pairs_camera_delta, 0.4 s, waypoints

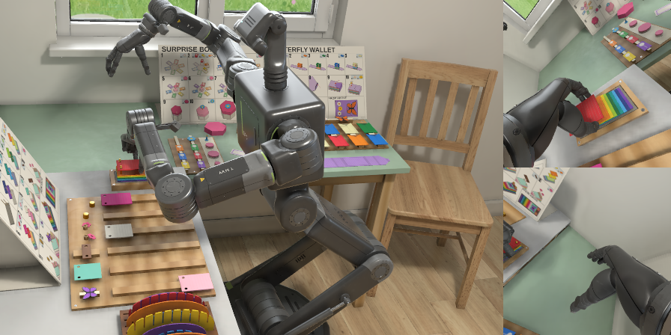R -389 -304 2054, -10 86 50, -94 8 -33, 96, tips 15 -12 123, 21 106 124, 4 106 125, -13 107 122, -28 104 102. L -339 -15 1956, -12 85 51, 25 52 -82, 52, tips 16 -13 124, 24 -80 126, 6 -80 125, -10 -43 55, -22 -42 51. Base. Camera 1060, 10 -86 -50

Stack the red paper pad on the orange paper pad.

R: position x=+0 y=+0 z=+0 rotation rx=+0.0 ry=+0.0 rz=+0.1 | L: position x=-1 y=+2 z=-1 grip=-15 thumb thumb_x=+2 thumb_y=-28 thumb_z=-6 index index_x=-1 index_y=+14 index_z=-2 middle middle_x=+0 middle_y=+14 middle_z=-3 ring ring_x=+0 ring_y=+0 ring_z=+0 little little_x=+0 little_y=+0 little_z=+0 | base forward=+0 left=+0 turn_left=+0.0
